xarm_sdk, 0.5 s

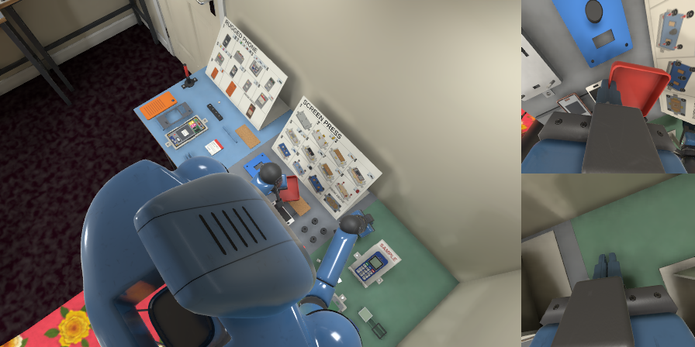R 616 -67 18, 59 -10 -80, -17 -98 0, 6. L 394 250 88, 17 1 -99, 82 -56 13, 2. Base. Camera 33 -111 1407, 25 32 -92, 79 -61 0
right.set_servo_cartesian([615.8, -66.9, 18.0, 179.9, -36.6, -9.9])
right.set_gripper_position(54)
left.set_servo_cartesian([394.0, 249.9, 87.8, 172.3, -6.0, 56.8])
left.set_gripper_position(20)
base.move(0.0, 0.0, 0.0)

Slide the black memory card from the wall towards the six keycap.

right.set_servo_cartesian([580.7, -61.1, 14.6, 179.8, -36.2, -9.9])
right.set_gripper_position(72)
left.set_servo_cartesian([394.3, 249.9, 88.0, 172.3, -6.0, 56.8])
left.set_gripper_position(34)
base.move(0.1, -0.1, 0.0)
